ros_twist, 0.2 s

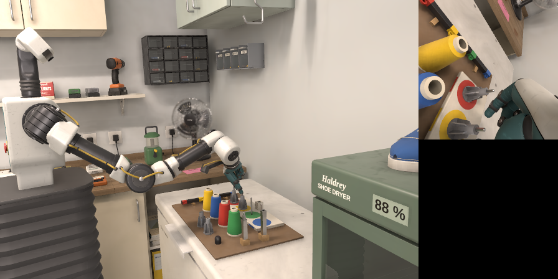R 659 -290 96, 39 -13 -91, 30 95 0, 19, tips 15 23 125, 15 72 126, 6 43 73, -10 40 65, -22 39 57. Base. Camera -88 -1364 545, 49 85 -19, 86 -51 -4

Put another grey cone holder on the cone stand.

twist: {linear: {x: -0.194, y: -0.020, z: 0.053}, angular: {x: 0.00, y: -0.01, z: -0.11}}
gripper: {position: 0.020}
thumb: {thumb_x: 0.000, thumb_y: 0.000, thumb_z: 0.000}
index: {index_x: 0.000, index_y: 0.000, index_z: 0.000}
middle: {middle_x: 0.000, middle_y: 0.000, middle_z: 0.000}
ring: {ring_x: 0.000, ring_y: 0.000, ring_z: 0.000}
little: {little_x: 0.004, little_y: 0.000, little_z: 0.008}
cmd_vel: {linear: {x: 0.000, y: 0.000}, angular: {z: 0.00}}
